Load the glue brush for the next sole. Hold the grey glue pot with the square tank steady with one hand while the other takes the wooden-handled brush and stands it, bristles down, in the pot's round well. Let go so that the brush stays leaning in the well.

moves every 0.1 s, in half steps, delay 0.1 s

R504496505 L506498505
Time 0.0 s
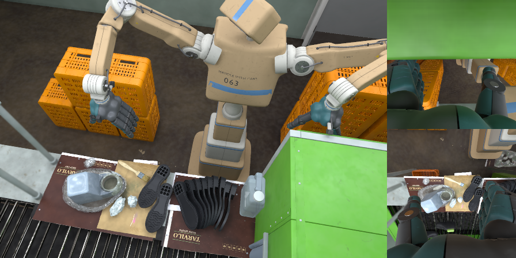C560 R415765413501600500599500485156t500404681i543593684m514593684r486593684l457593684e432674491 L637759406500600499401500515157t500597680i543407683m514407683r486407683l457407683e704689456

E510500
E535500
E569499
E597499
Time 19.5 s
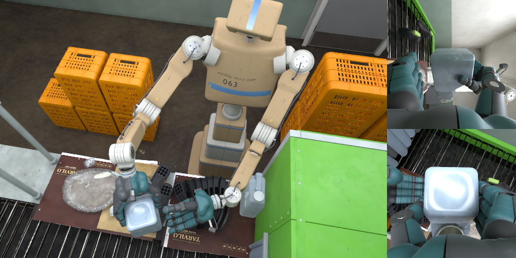C560 R455773321515586451404500471113t500429680i543567684m514567684r486567684l457568684e454757425 L482784317404500471500400500157t500597680i543407683m514407683r486407683l457407683e588776409

R563496522
R558494520
R546494518
R533494514 L503492509
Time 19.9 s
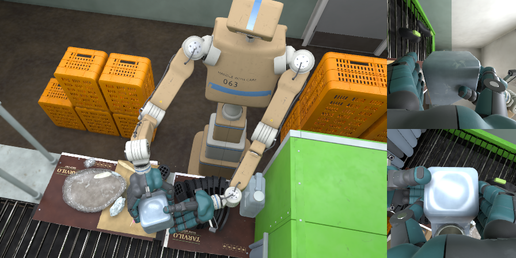C560 R467773324515585450404500471113t500429680i543567684m514567684r486567684l457567684e458763426 L482784317404500471500400500157t500597680i543407683m514407683r486407683l457407683e588776409

R518494509
hold
R503492503
hold
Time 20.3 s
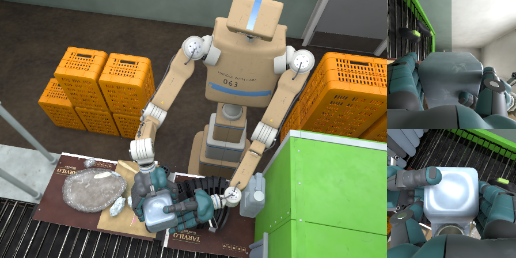C560 R470774325515586451404500471113t500429680i543567684m514567684r486567684l457567684e460765426 L482784317404500471500400500157t500597680i543407683m514407683r486407683l457407683e588775409

hold
hold
hold
R503494503
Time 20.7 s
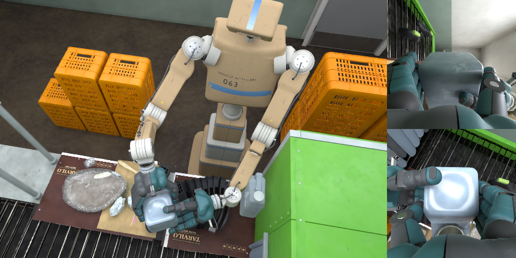C560 R470773325515586451404500471113t500429680i543567684m514567684r486567684l457567684e460765426 L482784317404500471500400500157t500597680i543407683m514407683r486407683l457407683e588776409

hold
hold
hold
Lt500494500i500506500m500506500r500506500l500506500
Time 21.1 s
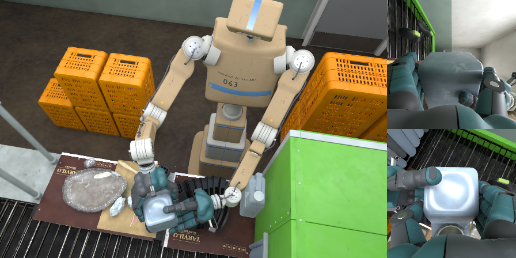C560 R470774325515586451404500471113t500429680i543567684m514567684r486567684l457567684e460765426 L482784317404500471500400500157t500597680i543407683m514407683r486407683l457407683e588776409

Lt500489500i500511500m500511500r500511500l500511500
Lt500488500i500512500m500512500r500512500l500512500
Lt500490499i500511500m500507500r500511500l500511500
Lt500490499i500511500m500495500r500498500l500511500
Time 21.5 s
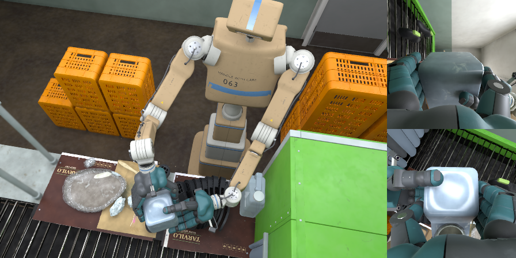C560 R471773325516586451404500471113t500429680i543567684m514567684r486567684l457567684e460765426 L482784317404500471500400500144t500587681i543417684m514417684r486417684l457417684e588776409

Lt500503500i500512500l500499500
Lt500505500
R501494504
Li500511500
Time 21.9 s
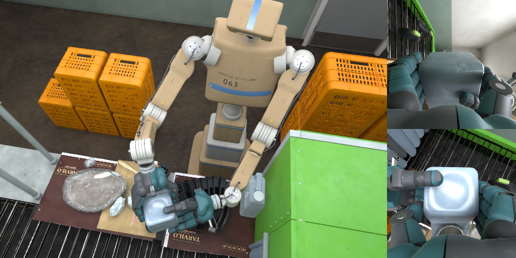C560 R470773325516586451404501471113t500429680i543567684m514567684r486567684l457567684e460765426 L482784317404500471500400500144t500588680i543418684m514418684r486418684l457418684e588775409

hold
hold
hold
Lt500495502i500501500m500501500r500501500l500501500
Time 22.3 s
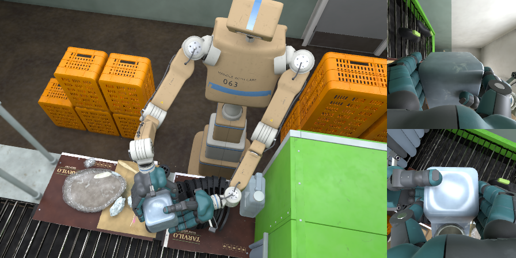C560 R470773325516586451404501471113t500429680i543567684m514567684r486567684l457567684e460765426 L482784317404500471500400500147t500590680i543417684m514417684r486417684l457417684e588776409

Lt500486504i500505501m500505501r500505501l500505501
Lt500477505i500508502m500508502r500508502l500508502
Lt500478505i500509502m500509502r500509502l500509502
Lt500480504i500509502m500510502r500510502l500510502
Lt500482503
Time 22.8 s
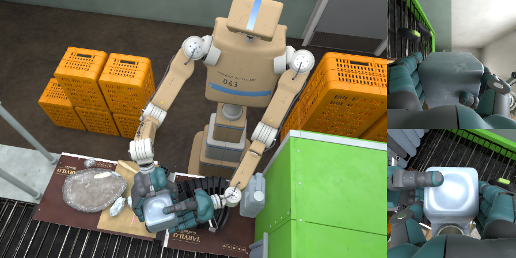C560 R470774325516586451404501471113t500429680i543567684m514567684r486567684l457567684e460765426 L482784317404500471500400500138t500582682i543419684m514419684r486419684l457419684e588775409

hold
hold
hold
L506492511
L507490513
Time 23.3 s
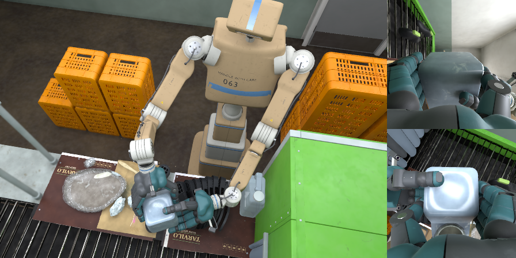C560 R470773325516586451404501471113t500429680i543567684m514567684r486567684l457567684e460765426 L482784317404500471500400500137t500582682i543419684m514419684r486419684l457419684e588775409

L507488513
hold
hold
hold
R504492505500500500500
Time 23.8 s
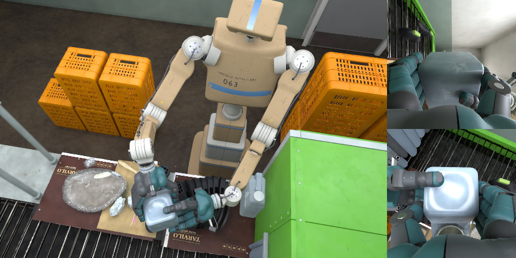C560 R471773325516586451405501470113t500429680i543567684m514567684r486567684l457567684e460765426 L482783317404500471500400500137t500582682i543419684m514419684r486419684l457419684e588776410

hold
hold
hold
hold
hold
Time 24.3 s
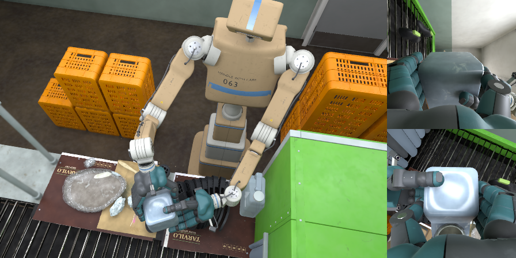C560 R471773325516585451405501470113t500429680i543567684m514567684r486567684l457567684e460765426 L482783317404500471500400500137t500582682i543419684m514419684r486419684l457419684e588776410

hold
R504492505
hold
R503496503500500500500t500513501i500494500m500494500r500494500l500494500
Rt500501500i500499500m500499500r500499500l500499500
Rt500499500i500501500m500501500r500501500l500501500
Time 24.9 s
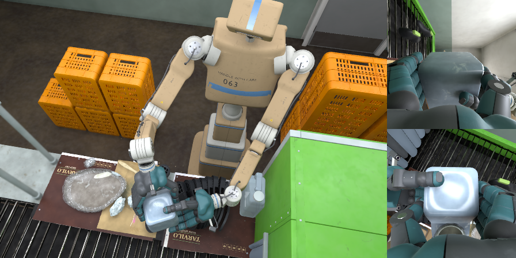C560 R471773325516585450405501470113t500429680i543568684m514568684r486568684l457568684e460765426 L482783317404500471500400500137t500582682i543419684m514419684r486419684l457419684e588776410

Rt500498500i500502500m500502500r500502500l500502500
Rt500498500i500502500m500502500r500502500l500502500
Rt500498500i500503500m500503500r500503500l500503500
Rt500492500i500508500m500508500r500508500l500508500
